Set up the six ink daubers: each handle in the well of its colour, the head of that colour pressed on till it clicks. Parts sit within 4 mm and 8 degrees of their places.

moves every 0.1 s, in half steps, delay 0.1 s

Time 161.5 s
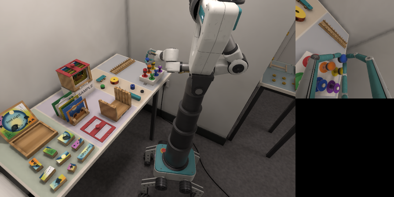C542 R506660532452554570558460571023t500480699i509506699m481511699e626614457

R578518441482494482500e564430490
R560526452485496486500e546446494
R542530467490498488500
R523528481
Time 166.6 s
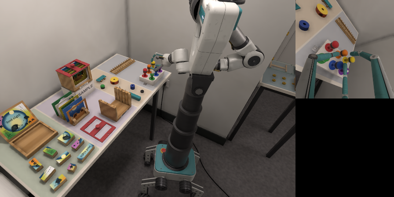C542 R508661519446558562545458579042t500472699i523514700m477515700e634606455

R373492450525468522500e449556507
R366504449520468517500e439564518
R364514450514470512500e427570532
R365518453509472505500e418574546
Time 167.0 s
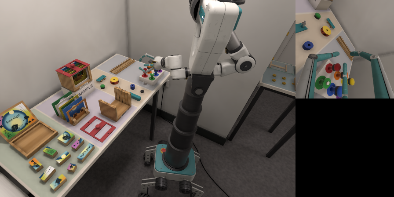C542 R486659511431544557536453580042t500472699i524514700m477514700e624616456

R365524451501474498500e408574556
R367528452497476492500e398574562
R365530451491478486500e387570568
R367534452488480480500e373566567
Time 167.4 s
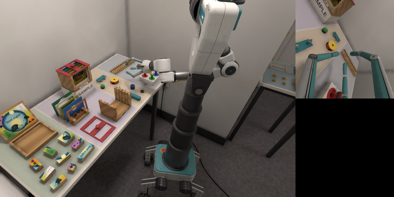C542 R464664502425545548524452584042t500472699i524514700m477514700e608628465

R368538450485480477500e363560565
R370542451483480476500e359550560
R377548455483480476500e362540555
R385550461484480478500e371528550
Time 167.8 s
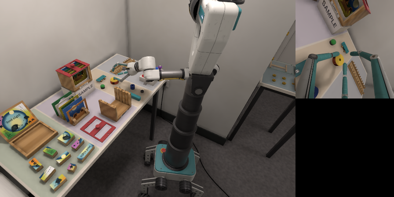C542 R443672494427558535509457590042t500472699i524514700m477514700e586637473

R403550470487480482500
R423548479489480486500
R447542489494484490500
R467532494496488494500
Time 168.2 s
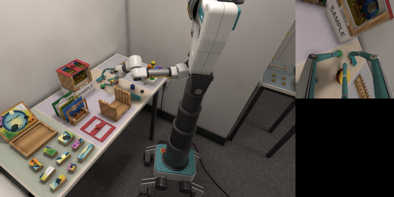C542 R429681489429566524496462592042t500472699i524514700m477514700e570639479

R484520496497492496500
R494510499498494499500
hold
R501500498
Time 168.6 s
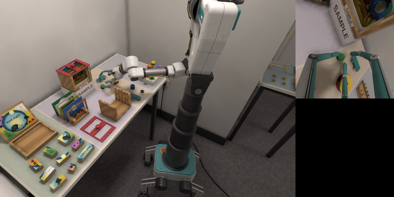C542 R427684489429568521492463593042t500472699i524514700m477514700e568639482

hold
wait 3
R505496498
hold
hold
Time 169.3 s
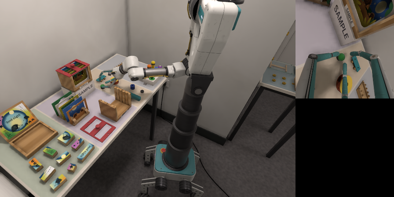C542 R427684489429568520492464593042t500472699i524514700m477514700e568639482

hold
hold
R499508497502500501500
R496516498
R493526501
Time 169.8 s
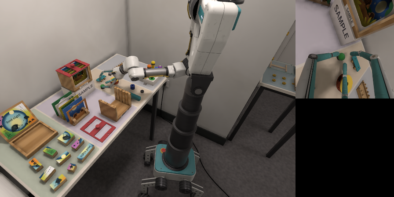C542 R427685489429568521492463593042t500472699i524514700m477514700e568639481

R490526502
R490524502
R493518501
hold
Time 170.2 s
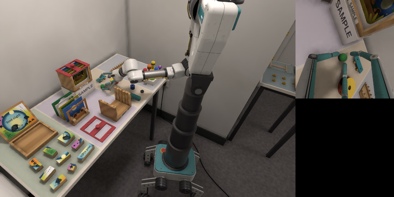C542 R426689490429567521492463592042t500472699i524514700m477514700e567639480

R498502499
Re497498510
hold
hold
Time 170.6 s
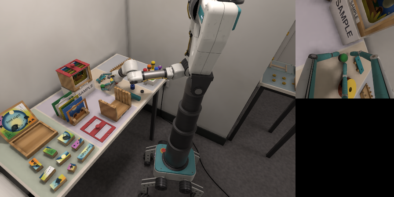C542 R425690490429567521492463592042t500472699i524514700m477514700e567639481

hold
Rt500505500i496497500m504497500
hold
Rt500505500i496497500m504497500
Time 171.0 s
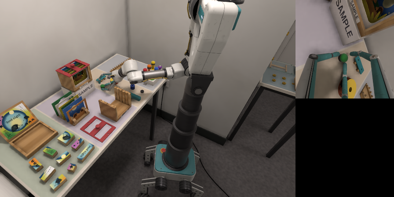C542 R425690490429567521492463592037t500475699i522513700m479513700e567639481

Rt500505500i496498500m504497500
Rt500505500i496498500m504497500
Rt500500499i496498500m501500500
Rt500499500i496498500
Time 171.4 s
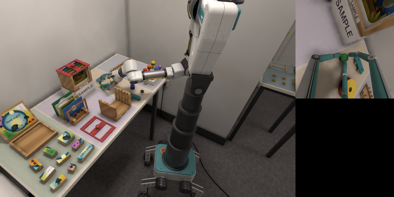C542 R425690490429567521492463593028t500479700i516509699m482511700e567639481

Ri496498500
Ri496498500
Ri499500500m501498500
Rt500508497i491495496m510493496
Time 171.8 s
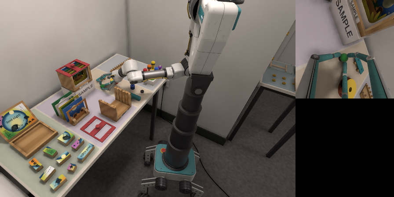C542 R425690490429567521492463592027t500478700i513508700m481511700e567639481

Rt500513496i486491494m516490494
R505488498498502499500t500511497i487492495m514492495
R513468500497502496500t500512496i486491494m516491494
R529446506493502492500t500514496i483490493m518489493
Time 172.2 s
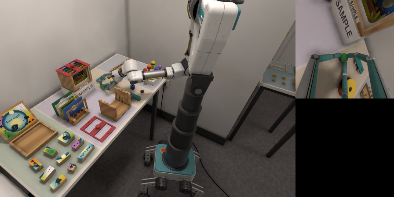C542 R426689490430568521492464593023t500480699i512507699m483510699e567639481

R546430515488502485500
R565426522481502477500t500514496i482490493m519488493e515486559
R578430527474504471500m519487493e513482567
R586434529472504467500t500516495i480489491m521486492
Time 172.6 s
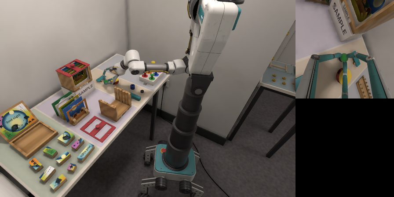C542 R435678493437577515491473596023t500481699i512507699m483511699e569637488

R592438531473506466500t500518494i478487490m523485490
R592438531482512466500t500519494i476486489m525484490
R589442532492520467500m525484489
R578450529506528471500
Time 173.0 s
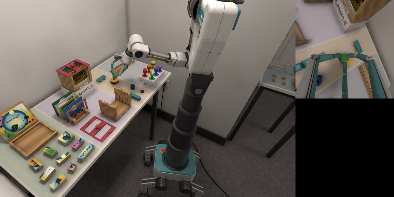C542 R451670498453588509492486599022t500481698i511507699m483510699e570635495

R561460522518532478500e478504495
R545472517526534484500e475506487
R535480511533534488500e475508483
R533484510535536493500e482508477
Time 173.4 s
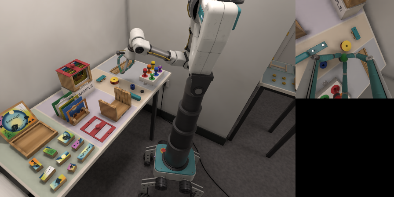C542 R460665503466590526508475597022t500481698i511507699m483510699e567636494

R538486508535536498500e494508477
R555488506535536502500e519506476
R575490507532538508500e547502475
R597492505527538514500e580496476
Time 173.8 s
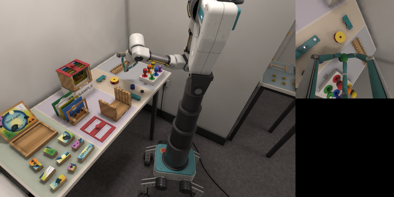C542 R468663506473583549527458587022t500481698i511507699m483510699e568637489

R616492506521538520500e617490457
R631494504516536526500e649478442
R642496503510534528500e669460443
R639502502510532530500e666446457
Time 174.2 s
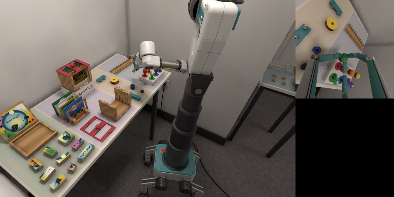C542 R485662508475575561547455576022t500481698i511507699m483510699e583636484

R629508503509532527500e651438469
R606516503506532523500e618442471
R580522501504530518500e581456470
R555526499503524511500
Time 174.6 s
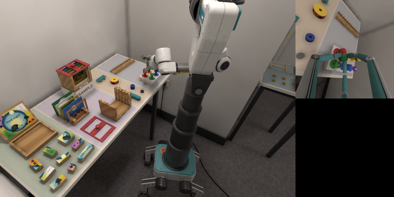C542 R507663510476569568567461563022t500481698i511507699m483510699e611625476

R530526498504518506500
R514520498503514504500
hold
R501506498
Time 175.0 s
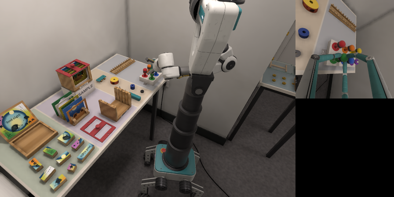C542 R511667510480567571574463556022t500481698i511507699m483510699e613624473

hold
hold
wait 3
R496498498
hold
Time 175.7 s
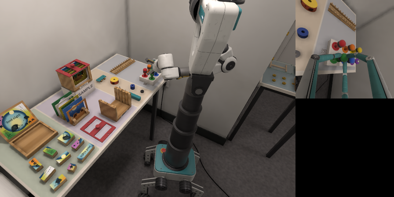C542 R511667510481567571574463555022t500481698i511507699m483510699e613625472

hold
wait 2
R498502499501500498500t500526490i468482483m533478483
R499506497502500496500t500528490i466481482m535477482
R501510498503500495500t500528489i465481481m536477481
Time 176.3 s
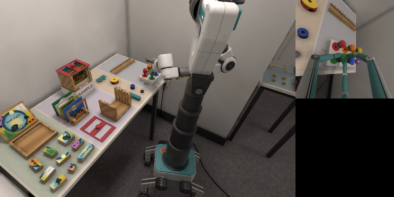C542 R511668510481567571574462555021t500481698i511507698m483510699e612625472

R501512498
R501510498
R499508497
R499508497
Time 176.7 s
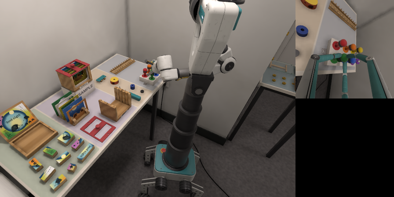C542 R511669510482567572573460555021t500482698i510508698m483510699e612625472

R499510497
R501512498t500526491i466478481m537476481
R501516498
R501518498
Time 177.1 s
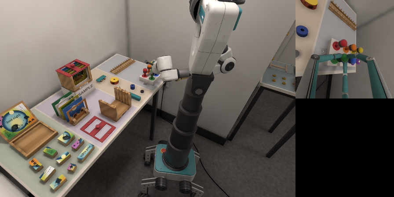C542 R511670510482566573574460555021t500483697i511508699m484511699e612625472

R501522498e500500509
R501524498499500497500t500524492i465478481m535473481
R500526500t500525490m534475482
R502528501
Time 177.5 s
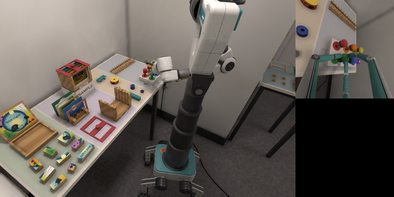C542 R511670510481566573574460554022t500484697i514509699m487514698e612625472

R502530501
R504530502
R504532502
R505532503
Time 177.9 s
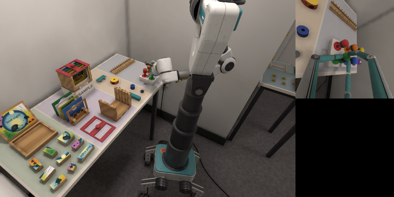C542 R510672509481566573574460555024t500487695i522504700m498520696e612626472

hold
R499500502500500500500t500521493i452484479m519468486
hold
hold
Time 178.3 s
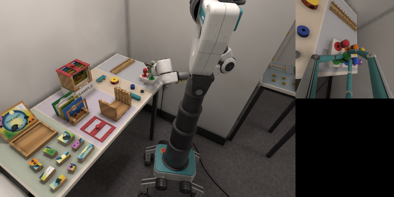C542 R510672509481565574574461554025t500487695i523501700m502521695e612626472

hold
hold
hold
Rt500524491i453484478
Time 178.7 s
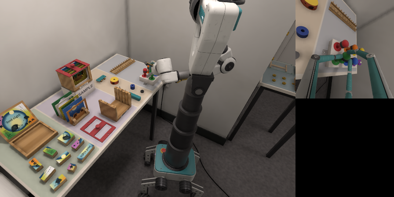C542 R510672510481565573574461554025t500487695i523501700m502520695e612626472

R504506497499500497500t500534485i441478467m530461475
R506508496497500496500t500535484i439477465m532460473
R510510498496500494500t500535484
R510510498i434483464m519460480
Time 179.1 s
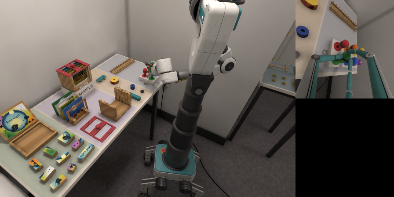C542 R510672510481565573574461554027t500489695i525496699m510520693e612626472

R505510498t500513496i472498488m508481493
R502510496t500513497
R499510497t500477515i515522517m471502519
Rt500478515
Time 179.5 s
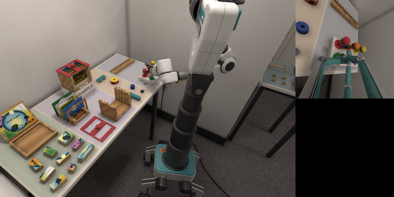C542 R511674510483567572573460555039t500517686i483476683m532496680e612625471

Rt500482512
R499498497t500491505i501517505m483500507
Rt500488505i504519506m479502508
R498502504
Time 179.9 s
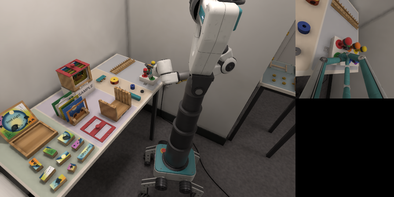C542 R511674509482567572573460555015t500507695i498483694m518500692e612625471

hold
hold
hold
hold
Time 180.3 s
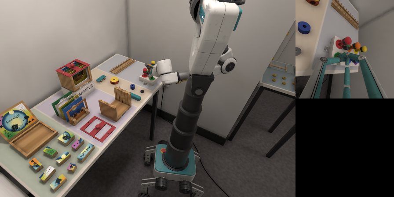C542 R511674509482567572573460555015t500507695i498483694m518500692e612625471

hold
hold
hold
hold
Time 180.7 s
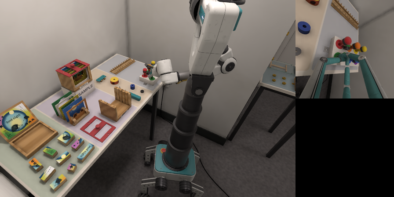C542 R511674509482567572573460555015t500507695i498483694m518500692e612625471

hold
R500496504t500487504i506515505m481505507
R500486504t500480505i513518506m474509508
R498472504t500470505i523524506m465515508
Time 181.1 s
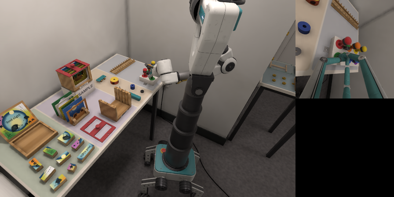C542 R511674509482567572573460555013t500505696i499483694m516501693e612625471

R497456505t500467504i526527505m462516507
R495440506t500475502i517520502m472508503e494504504
R491426509i507510500e486508506
R484430519t500498500e476514512
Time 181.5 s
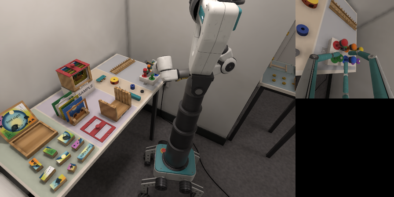C542 R511667510482567572573460555044t500471700i526510700m477515700e611626471

R476444528
R476460530
R478474525
R486484513
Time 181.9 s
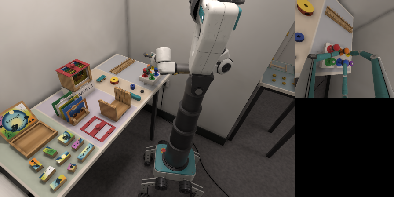C542 R508658514482567572573460555046t500470700i526514700m475515700e607629473

R493492505
hold
hold
hold
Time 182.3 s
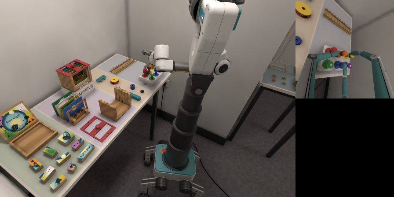C542 R506657516483567572573460555046t500470700i526514700m475515700e605629473

hold
B493500496
B479500488
B463500478
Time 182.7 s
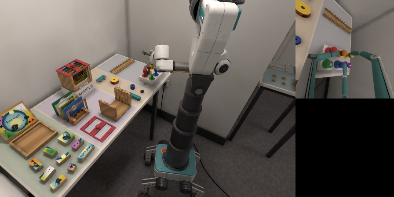C542 R510658516484567573574459554046t500470700i526514700m475515700e610629472

B451501470
B445502467
B446502467
B453501472
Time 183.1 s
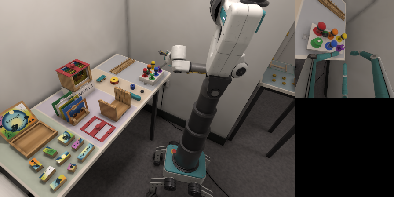C542 R542657517490567574579460547046t500470700i526514700m475515700e636629464

B466500479
B483500490
hold
hold
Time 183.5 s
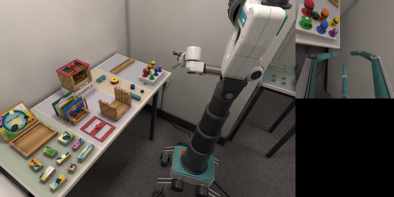C542 R555657516493567574580460544046t500470700i526514700m475515700e647629460

hold
hold
hold
hold
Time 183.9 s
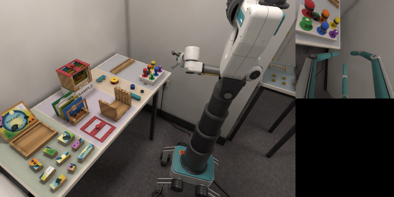C542 R554657516493567574580460544046t500470700i526514700m475515700e646629460

R484496505497492501500
R467492512496484503500
R438494524495474504500e487504552
R414498532495466506500e480504569
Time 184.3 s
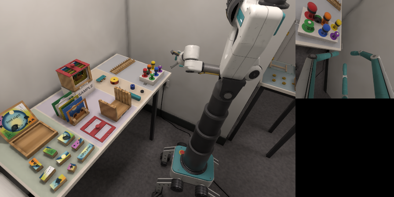C542 R550657518487568572577461550046t500470700i526514700m475515700e646629464

R399502536493460505500e471504582
R396504532490456502500e469502587
R401504526487456498500e463502589
R411504520484456492500e460498587
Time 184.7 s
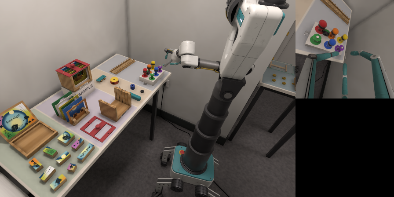C542 R532658523471571564564465568046t500470700i526514700m475515700e640630477

R419504513483458489500e454498584
R426502509481458484500e448494584
R430504505482460482500e441494580
R435504505480462478500e433494578
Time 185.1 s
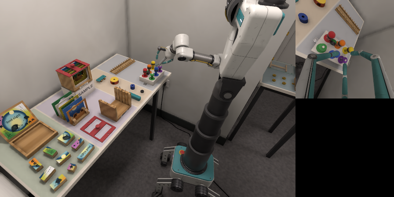C542 R519660524463579549544468584046t500470700i526515700m475515700e631630490

R438504502478466477500e424494573
R441504501477470475500
R447504498476472472500
R454506499475476469500
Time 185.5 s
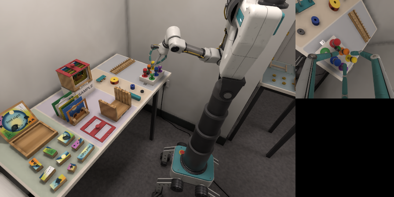C542 R510662524468589533524474594046t500470700i526515700m475515700e618630500

R465506498475476469500
R473506500475478474500
R482506500479478480500
R489506499483480485500
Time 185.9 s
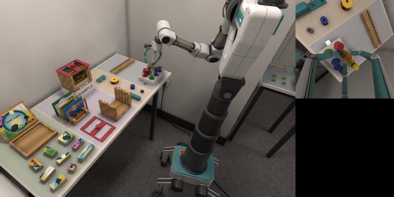C542 R505664523479596517508484598046t500470700i526515700m475515700e605628506

R495504497488484489500
R498502499492488494500
hold
R501498498498496499500
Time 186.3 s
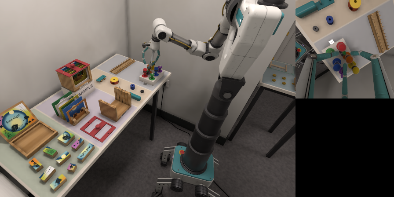C542 R504665523483598510500490599046t500470700i526515700m475515700e602627509

hold
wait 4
R504496497
hold
hold
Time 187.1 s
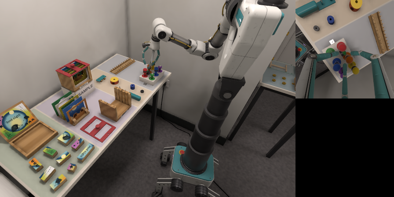C542 R505665522483598509499490600046t500470700i526515700m475515700e602627509

hold
hold
R503502495497498496500e503490515
R503506495496496495500e501484525
R500514496493496492500e495480531
